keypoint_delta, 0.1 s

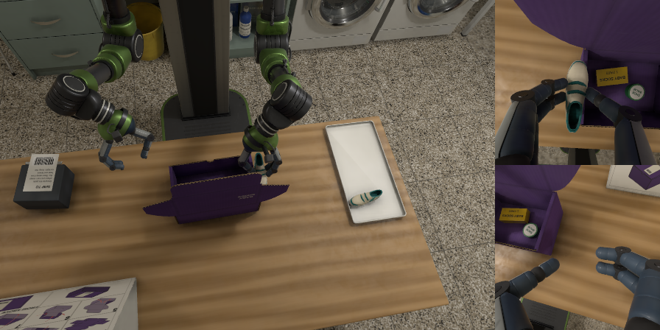R -260 876 404, 26 81 -53, -89 -2 -46, 48, tips 0 -33 129, 12 32 130, -12 32 131. L 83 884 394, 6 94 -33, -99 1 -16, 24, tips 0 19 144, 12 -22 146, -12 -23 146. Base. Camera 1010, 5 91 42, 100 -6 0

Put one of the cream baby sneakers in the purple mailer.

R500500500504500502496500498t500500500i500500500m500500500 L432500490515499501484500497t500492497i500508497m500507498 B500500500
